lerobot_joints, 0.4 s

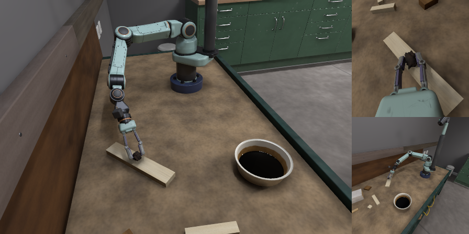R joints 31 84 60 78 8 15 93, 539 145 786, 40 67 -62, 86 -51 0, 26. Camera 868 547 1293, -65 -47 -60, -56 83 -4
{"j1.pos": 31.0, "j2.pos": 84.3, "j3.pos": 59.7, "j4.pos": 78.0, "j5.pos": 8.2, "j6.pos": 15.5, "j7.pos": 92.9, "grip.pos": 29}

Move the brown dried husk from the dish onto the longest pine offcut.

{"j1.pos": 30.5, "j2.pos": 85.4, "j3.pos": 59.1, "j4.pos": 77.1, "j5.pos": 7.6, "j6.pos": 15.2, "j7.pos": 92.3, "grip.pos": 0}
